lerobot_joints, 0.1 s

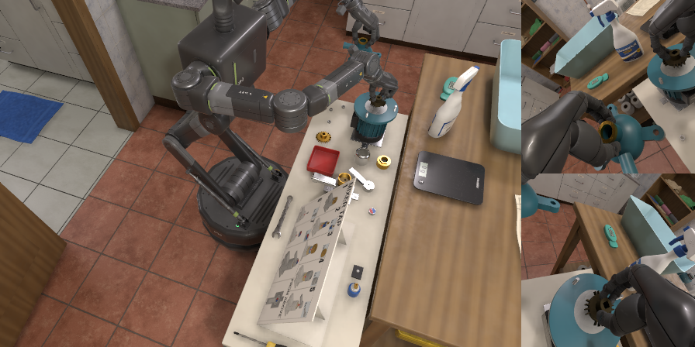R joints 97 -6 -91 69 79 -56 28, 496 215 994, 0 0 -100, 61 79 0, 16, tips 16 31 124, 25 61 125, 6 62 125, -10 42 56, -22 41 51. L joints 120 96 -95 134 76 -84 49, 348 391 1055, 0 0 -100, -98 -20 0, 26, tips 14 -24 124, 23 -65 125, 6 -66 125, -10 -43 56, -22 -42 51. Torso joints 284. Base. Camera 708 -831 1976, -33 46 -82, 85 53 -4
{"right_j1.pos": 97.3, "right_j2.pos": -6.1, "right_j3.pos": -91.2, "right_j4.pos": 69.2, "right_j5.pos": 78.7, "right_j6.pos": -56.2, "right_j7.pos": 27.8, "right_grip.pos": 16, "right_thumb_x.pos": 15.7, "right_thumb_y.pos": 30.8, "right_thumb_z.pos": 124.1, "right_index_x.pos": 24.6, "right_index_y.pos": 61.1, "right_index_z.pos": 125.1, "right_middle_x.pos": 5.9, "right_middle_y.pos": 61.9, "right_middle_z.pos": 125.3, "right_ring_x.pos": -10.0, "right_ring_y.pos": 41.9, "right_ring_z.pos": 56.2, "right_little_x.pos": -21.8, "right_little_y.pos": 41.4, "right_little_z.pos": 50.9, "left_j1.pos": 120.0, "left_j2.pos": 96.3, "left_j3.pos": -94.8, "left_j4.pos": 134.2, "left_j5.pos": 75.5, "left_j6.pos": -83.8, "left_j7.pos": 48.8, "left_grip.pos": 27, "left_thumb_x.pos": 14.4, "left_thumb_y.pos": -24.1, "left_thumb_z.pos": 124.3, "left_index_x.pos": 23.3, "left_index_y.pos": -65.1, "left_index_z.pos": 125.5, "left_middle_x.pos": 5.6, "left_middle_y.pos": -65.8, "left_middle_z.pos": 125.0, "left_ring_x.pos": -10.2, "left_ring_y.pos": -43.2, "left_ring_z.pos": 55.8, "left_little_x.pos": -21.9, "left_little_y.pos": -41.9, "left_little_z.pos": 50.7, "t1.pos": 284.2, "forward.pos": 0.0, "left.pos": 0.0, "turn_left.pos": 0.0}

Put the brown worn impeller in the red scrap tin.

{"right_j1.pos": 100.9, "right_j2.pos": -1.5, "right_j3.pos": -91.2, "right_j4.pos": 76.7, "right_j5.pos": 78.4, "right_j6.pos": -56.9, "right_j7.pos": 32.3, "right_grip.pos": 1, "right_thumb_x.pos": 17.4, "right_thumb_y.pos": 47.5, "right_thumb_z.pos": 119.1, "right_index_x.pos": 22.8, "right_index_y.pos": 52.7, "right_index_z.pos": 122.4, "right_middle_x.pos": 6.2, "right_middle_y.pos": 53.1, "right_middle_z.pos": 122.1, "right_ring_x.pos": -10.5, "right_ring_y.pos": 41.4, "right_ring_z.pos": 56.8, "right_little_x.pos": -21.1, "right_little_y.pos": 40.6, "right_little_z.pos": 51.5, "left_j1.pos": 120.2, "left_j2.pos": 96.1, "left_j3.pos": -94.5, "left_j4.pos": 134.1, "left_j5.pos": 75.8, "left_j6.pos": -84.3, "left_j7.pos": 48.9, "left_grip.pos": 12, "left_thumb_x.pos": 16.3, "left_thumb_y.pos": -46.1, "left_thumb_z.pos": 118.3, "left_index_x.pos": 21.6, "left_index_y.pos": -53.0, "left_index_z.pos": 121.6, "left_middle_x.pos": 5.5, "left_middle_y.pos": -56.2, "left_middle_z.pos": 121.2, "left_ring_x.pos": -10.3, "left_ring_y.pos": -43.7, "left_ring_z.pos": 55.3, "left_little_x.pos": -21.4, "left_little_y.pos": -41.5, "left_little_z.pos": 51.0, "t1.pos": 284.1, "forward.pos": 0.0, "left.pos": 0.0, "turn_left.pos": 0.0}
